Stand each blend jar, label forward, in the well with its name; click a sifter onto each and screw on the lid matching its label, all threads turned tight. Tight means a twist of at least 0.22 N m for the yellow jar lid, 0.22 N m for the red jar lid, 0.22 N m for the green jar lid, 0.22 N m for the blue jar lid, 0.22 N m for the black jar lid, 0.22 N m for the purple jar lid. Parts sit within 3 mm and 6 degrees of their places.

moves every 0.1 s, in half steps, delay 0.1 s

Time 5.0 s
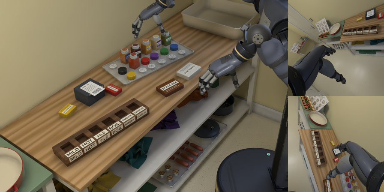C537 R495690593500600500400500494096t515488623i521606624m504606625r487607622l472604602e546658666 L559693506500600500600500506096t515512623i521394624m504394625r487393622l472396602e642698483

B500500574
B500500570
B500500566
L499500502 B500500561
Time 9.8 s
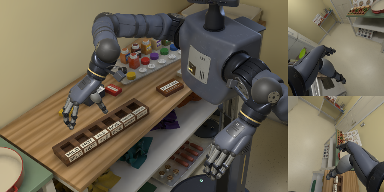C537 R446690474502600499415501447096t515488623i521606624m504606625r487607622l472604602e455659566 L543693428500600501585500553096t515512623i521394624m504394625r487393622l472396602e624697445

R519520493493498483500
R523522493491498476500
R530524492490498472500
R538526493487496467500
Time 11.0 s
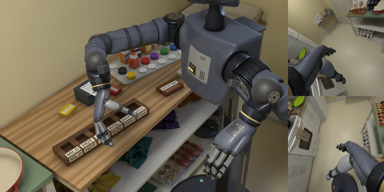C537 R474697470578555470440550438096t515488623i521606624m504606625r487607622l472604602e444690577 L543693428500600501585500553096t515512623i521394624m504394625r487393622l472396602e624697445

R515462526481512425500
R501456532483512421500
R485452541483514419500
R468450551484516417500
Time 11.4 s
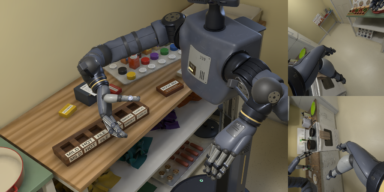C537 R477686475590500457469568434096t515488623i521606624m504606625r487607622l472604602e443708587 L543693428500600501585500553096t515512623i521394624m504394625r487393622l472396602e624697445

R450452560487516414500
R435456568487514414500
R421462578487514414500
R410470589487516412500
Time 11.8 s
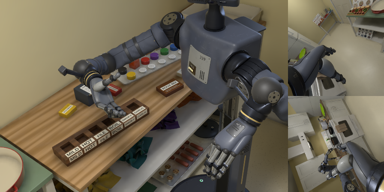C537 R464674489565443451506569428096t515488623i521606624m504606625r487607622l472604602e447726602 L543693428500600501585500553096t515512623i521394624m504394625r487393622l472396602e624697445

R403480598489514413500
R402492606489512415500
R402504612488512417500
R407514618489512419500
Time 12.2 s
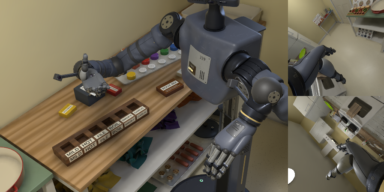C537 R441669511510413452537548420096t515488623i521606624m504606625r487607622l472604602e457739621 L543693428500600501585500553096t515512623i521394624m504394625r487393622l472396602e624697445

R415520618489510421500
R426526617488508423500
R437532615490506426500
R450534608491504428500
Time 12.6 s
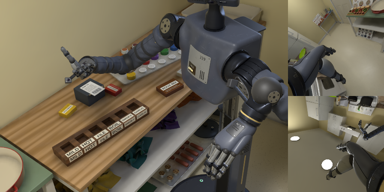C537 R421674538455420460550515415096t515488623i521606624m504606625r487607622l472604602e470744641 L543693428500600501585500553096t515512623i521394624m504394625r487393622l472396602e624697445

R463536599490504430500
R477536589492504432500
R487536576491502434500
R494536565491500434500
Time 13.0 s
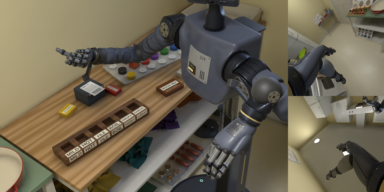C537 R412683559420451466548483414096t515488623i521606624m504606625r487607622l472604602e482740659 L543693428500600501585500553096t515512623i521394624m504394625r487393622l472396602e624697445

R498540562492502432500
R495542563490508430500e545466556
R488546574485518426500e548480540
R478554592481528425500e554492529
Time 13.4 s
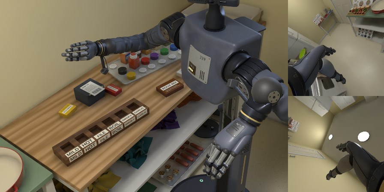C537 R411694574404496471527455415096t515488623i521606624m504606625r487607622l472604602e492733672 L543693428500600501585500553096t515512623i521394624m504394625r487393622l472396602e624697445

R472558611477538426500e557504520
R474562624473544431500e560514510
R484566633474550435500e561520504
R497566637473552439500e561522498
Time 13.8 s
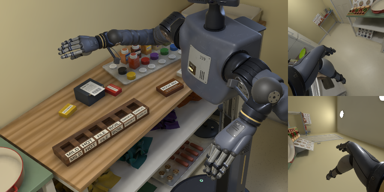C537 R406709599411545494474438426096t515488623i521606624m504606625r487607622l472604602e505734675 L543693428500600501585500553096t515512623i521394624m504394625r487393622l472396602e624697445

R512566636473552446500e562522496
R527566630474552450500e563518494
R539562623475550452500
R549556613476548455500
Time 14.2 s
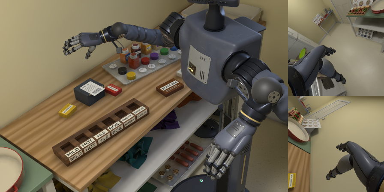C537 R411725629438577510427447458096t515488623i521606624m504606625r487607622l472604602e519738674 L543693428500600501585500553096t515512623i521394624m504394625r487393622l472396602e624697445

R558550604477546459500
R564544591480542462500e552502495
R567538581483540467500e547496498
R566532571484538470500e543496497
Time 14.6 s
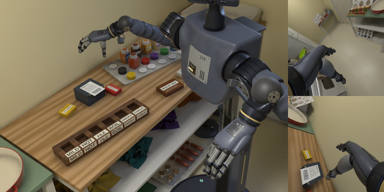C537 R426736650467594511406468493096t515488623i521606624m504606625r487607622l472604602e530738673 L543693428500600500585500553096t515512623i521394624m504394625r487393622l472396602e624697445

R565528562486534472500e537498495
R561522552487530475500e533496496
R556518542489528480500e530496497
R549512536493524483500
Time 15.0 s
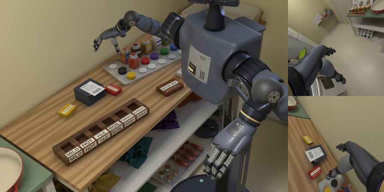C537 R441741662488599505403487520096t515488623i521606624m504606625r487607622l472604602e538738672 L543693428500600501585500553096t515512623i521394624m504394625r487393622l472396602e624697445

R544510528492520485500
R535506521493516487500
R526506517497510491500
R515504511497506495500
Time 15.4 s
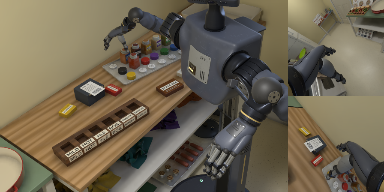C537 R451743668498600501406498534096t515488623i521606624m504606625r487607622l472604602e543737671 L543693428500600501585500553096t515512623i521394624m504394625r487393622l472396602e624697445

R507500504499504497500
R502500501
hold
hold
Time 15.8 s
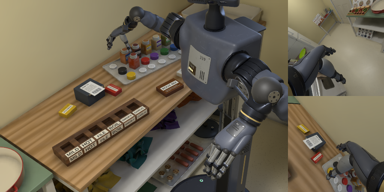C537 R452744669500600500407500536096t515488623i521606624m504606625r487607622l472604602e543737671 L543693428500600500585500553096t515512623i521394624m504394625r487393622l472396602e624697445

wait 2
Ri501500500m501500500r500484501l500495502
Ri502500500r500456492l502471507
Ri502500500m502500500r502438465l506442491
Rr503452448l507442463
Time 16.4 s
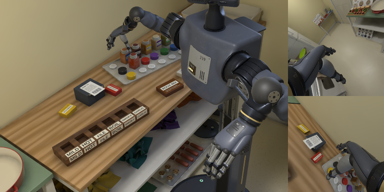C537 R452744669500600500407500536096t515488623i522605624m505606625r487574619l473585608e543737671 L543693428500600500585500553096t515512623i521394624m504394625r487393622l472396602e624697445

Rr502479458l505467455
Rl501493467
Rr500500495l500500489
Rt500502501i501496501m500497500r500500496l500501495
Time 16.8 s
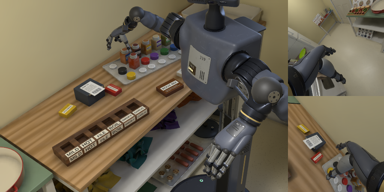C537 R452744669500600500407500536096t515488623i523606624m506606625r490540570l478539563e543737671 L543693428500600500585500553096t515512623i521394624m504394625r487393622l472396602e624697445

R501500504500498500500t500511501i501486501m500489500
R503500511500494500500t500511501i500486501m500488500
R508500530500480500500t500513501i500489500m500488500
R513500554500466500500t500505500i500496500m500495500e519498493
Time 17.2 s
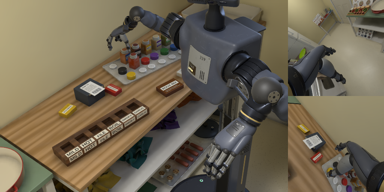C537 R453744670500600500405500532080t515498624i524592626m506595625r490540567l478539560e545736671 L543693428500600501585500553096t515512623i521394624m504394625r487393622l472396602e624697445

R518508577500450500500t500505500m500495500e507508490
R520522592500440500500t500507500i500497500r500501499l501500499e503498499
R521542603500434500500t500501500i500499500m500498500l501500500e498486512
R522560605502432501500t499500500m500499500
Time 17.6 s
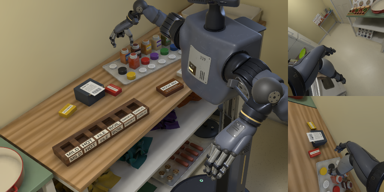C537 R457747688501600500400500493068t515506625i524588626m506589625r490540566l479540559e546735671 L543693428500600501585500553096t515512623i521394624m504394625r487393622l472396602e624697445

R522572603502432501500t500499500i500501500
R521578601502434501500
R520578592502440501500
R519576581502448501500
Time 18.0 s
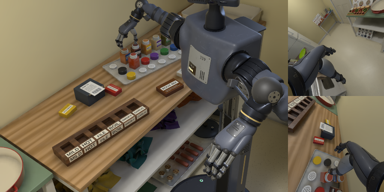C537 R462763710500600500416500446068t515505625i524588626m506589625r490541566l479540559e537729678 L543693428500600501585500553096t515512623i521394624m504394625r487393622l472396602e624697445

R515572565502458501500
R511564545503470499500
R508550528503482499500
R505530512
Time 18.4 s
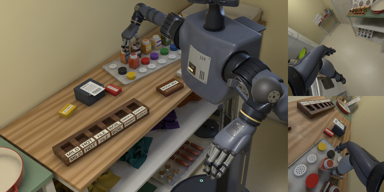C537 R464778723500600500435500424068t515505625i524588626m506589625r490541566l479540559e524725682 L543693428500600501585500553096t515512623i521394624m504394625r487393622l472396602e624697445

R501512503
hold
R502502501500500500500
hold
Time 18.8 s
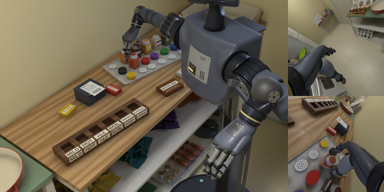C537 R465780723500600500436500423068t515505625i524588626m506589625r490541566l479540559e523725682 L543693428500600501585500553096t515512623i521394624m504394625r487393622l472396602e624697445

hold
hold
hold
R498512499t500503500i500498500m500497500
R498526499t500504500i500496500m500495500
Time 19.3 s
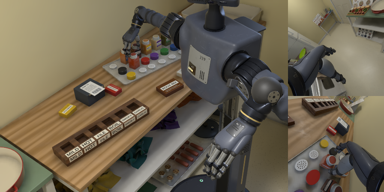C537 R465781723500600500436500423068t515505625i524588626m506589625r490541566l479540559e523726682 L543693428500600500585500553096t515512623i521394624m504394625r487393622l472396602e624697445

R498536499501498498500t500504500m500495500
R498542499t500504500i500496500m500495500
R498534499500500500500t500504500i500496500m500495500
R498522499t500504500i500496500m500495500
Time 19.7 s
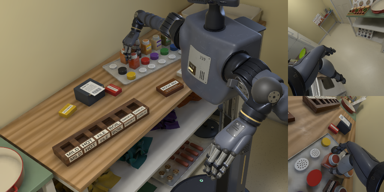C537 R464789723501600500436501423058t515510625i524584626m506583625r490541566l479540559e519727681 L543693428500600500585500553096t515512623i521394624m504394625r487393622l472396602e624697445

R500510500t500504500i500495500m500495500
Rt500504500i500495500m500495500
Rt500504500i500495500m500495500
Rt500504500i500494500m500495500
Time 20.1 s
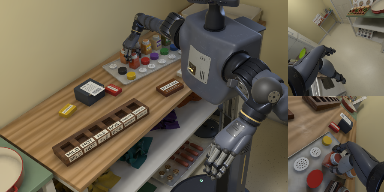C537 R464791723501600500436500423047t515515625i524578626m506577625r490541566l479540559e519728681 L543693428500600500585500553096t515512623i521394624m504394625r487393622l472396602e624697445

Rt500499500i500494500m501500500
Rt500505499i500498499m500498499
Rt501517497i499494498m500493497r500500498l500500498
Rt502528494i499489497m499488496r500500497
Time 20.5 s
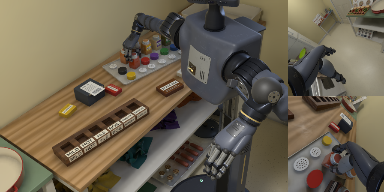C537 R464791723501600500436501423045t515515624i524575625m506575625r490541566l479540559e519728681 L543693428500600500585500553096t515512623i521394624m504394625r487393622l472396602e624697445

Rt502529493i498486497m500486496l500500497
R497492495500502500500t502529493i498485497m500485496r500500497
R494482486500504500500r500500497l501501498
R488458465500510500500l501501498
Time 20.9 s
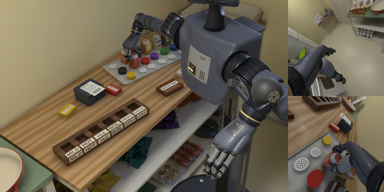C537 R464790723501600500435501424042t515517624i523574625m506574625r490540562l479540556e521729681 L543693428500600500585500553096t515512623i521394624m504394625r487393622l472396602e624697445

R480434442500518500500r500500497l501501498
R475420419500524500500
R469418403499530502500t502530492i499486497r500501497l500500498
R464434393499532502500
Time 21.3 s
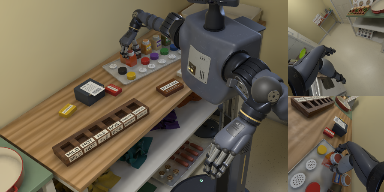C537 R459776709501600501425501434042t515517624i523574625m506574625r490540559l479541554e535734676 L543693428500600500585500553096t515512623i521394624m504394625r487393622l472396602e624697445

R462458388498534499500r500501498l500500498
R462480388498534499500
R462492388497534501500
R462498388499534502500r500501499l500501499
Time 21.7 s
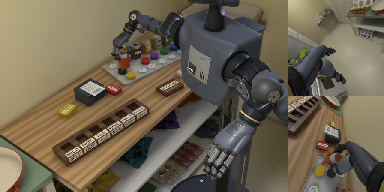C537 R451769685501600501410501455042t515517624i524574625m507574625r490541557l479541552e541741668 L543693428500600500585500553096t515512623i521394624m504394625r487393622l472396602e624697445

R462498388499534502500
R463498388497534501500
R463498388498536499500e473542460
R463498388500536500500e459544458
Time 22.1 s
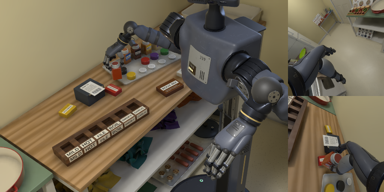C537 R442769660501600500402501480042t515517624i524574625m507574625r490542556l478542551e538750660 L543693428500600500585500553096t515512623i521394624m504394625r487393622l472396602e624697445

R462498388500534500500e447544456
R463498390500534500500
R463498390500534500500
R463498390499536502500
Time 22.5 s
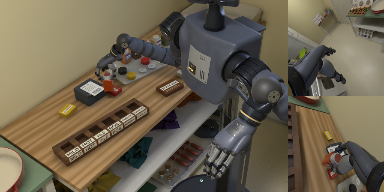C537 R434769635501600500400501506042t515517624i524574625m507574625r490542556l478542551e524759650 L543693428500600500585500553096t515512623i521394624m504394625r487393622l472396602e624697445

R463498390499536502500
R463498390500534500500
R463500390500534500500
R463498390500534500500
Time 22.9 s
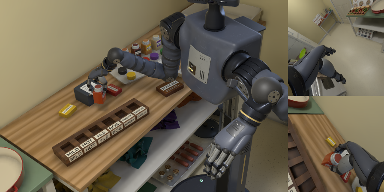C537 R425769611500600500405500533042t515517624i524574625m507574625r490542556l478542551e506765632 L543693428500600500585500553096t515512623i521394624m504394625r487393622l472396602e624697445

R463498388500534500500
R463498388500534500500
R463498388500532500500
R466504395500532500500
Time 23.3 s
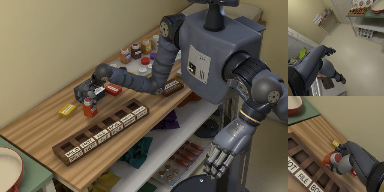C537 R417769586500600500417500556042t515517624i524574625m507574625r490542556l478542551e491764607 L543693428500600500585500553096t515512623i521394624m504394625r487393622l472396602e624697445

R467514404498530499500
R475530425498522499500
R486542452499514502500
R494538479499508502500
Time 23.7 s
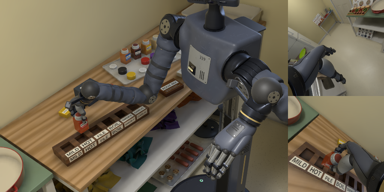C537 R410774567501600500430501571042t515517624i524574625m507574625r490542556l478542551e487760591 L543693428500600500585500553096t515512623i521394624m504394625r487393622l472396602e624697445

R497524495
R500512500
hold
hold
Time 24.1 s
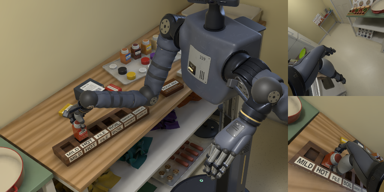C537 R409779566500600500432500573042t515517624i524574625m507574625r490542556l478542551e488761591 L543693428500600500585500553096t515512623i521394624m504394625r487393622l472396602e624697445

hold
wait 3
R501498503
hold
hold
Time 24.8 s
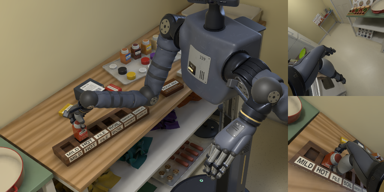C537 R410779566500600500432500573042t515517624i524574625m507574625r490542556l478542551e488761591 L543693428500600501585500553096t515512623i521394624m504394625r487393622l472396602e624697445

R499502502
R499506502501500498500
R499512502
R499516502
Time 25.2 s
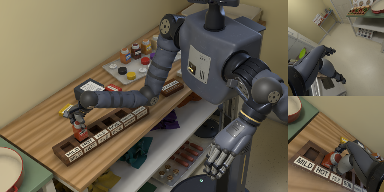C537 R410780566501600500432501573042t515517624i524574625m507574625r490542556l478542551e488761591 L543693428500600500585500553096t515512623i521394624m504394625r487393622l472396602e624697445

R502524501
R502530501e505504510
R500526500
R499516502
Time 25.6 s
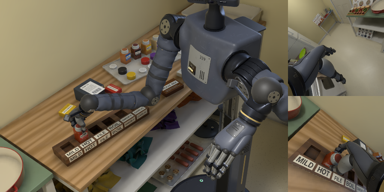C537 R410786566501600500432500573042t516517624i524574625m507574625r490542556l478542551e489762593 L543693428500600501585500553096t515512623i521394624m504394625r487393622l472396602e624697445

R502508501
hold
hold
R500502500t501515498i499493499m499492498
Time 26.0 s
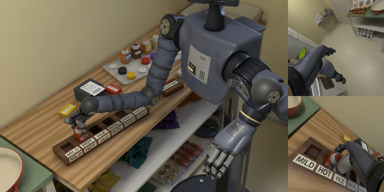C537 R410787566501600500432500573042t516517624i524574625m507574625r490542556l478542551e490762593 L543693428500600501585500553096t515512623i521394624m504394625r487393622l472396602e624697445

R499504502t499500500i499500500m500499500
R501502503t500499500i500502500m500502500
R501498503t500498500i500503500m500503500
R500490500t500497500i500504500m500504500
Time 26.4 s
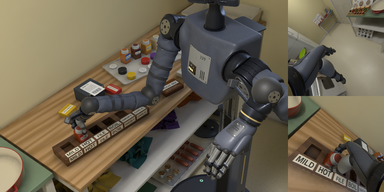C537 R410787566501600500432501573046t516514624i524576625m507576625r490542556l478542551e490762593 L543693428500600501585500553096t515512623i521394624m504394625r487393622l472396602e624697445

R500478500t500493500i500507500m500507500r500499502l500499501
R500456500t499490500i500511500m500512500r500499504l500499503
R501438504t499492500l500499503
R507444519t499496500r500499506l501499506
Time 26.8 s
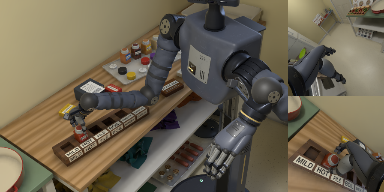C537 R410778567501600500432501573067t515505625i524587625m507587625r490541560l478541554e487761592 L543693428500600501585500553096t515512623i521394624m504394625r487393622l472396602e624697445

R513462538i500502500l501499505
R523482568r500499505
R534494594t500501500
R540500609l500499501e538524581
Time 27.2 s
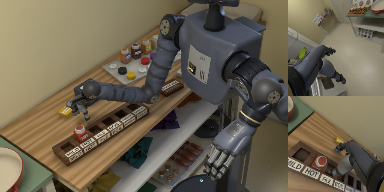C537 R415773580501600500432501573069t515504625i524589625m507589625r491540566l479540559e491764600 L543693428500600501585499553096t515512623i521394624m504394625r487393622l472396602e624697445

R540500615e542520586
R542500616e550514582
R542500616e555508578
R542500616e558502577
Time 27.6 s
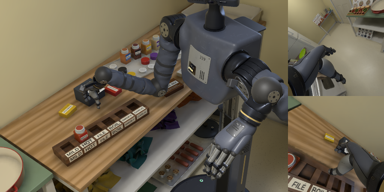C537 R424773606501600500431501573069t515505625i524589625m507589625r491540566l479539559e502767619 L543693428500600501585500553096t515512623i521394624m504394625r487393622l472396602e624697445

R542500616e561498573
R540500615e563494568
R540500613e567490561
R542500614e569484555
